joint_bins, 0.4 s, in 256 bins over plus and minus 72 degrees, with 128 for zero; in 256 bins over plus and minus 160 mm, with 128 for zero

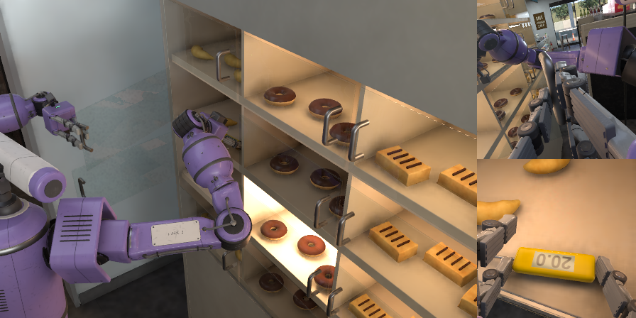R joints 36 86 5 117 54 -90 70, 535 -466 280, 74 -37 -56, -56 -80 -21, 100. L joints 95 66 -72 100 7 73 -86, 369 -24 339, -60 -80 -8, -80 60 0, 11. Torso joints 553. Camera -841 -734 1102, 83 15 -54, 17 -99 -1

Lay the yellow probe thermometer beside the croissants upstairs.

128 127 127 127 127 129 127 167 128 128 128 128 128 128 128 0 128
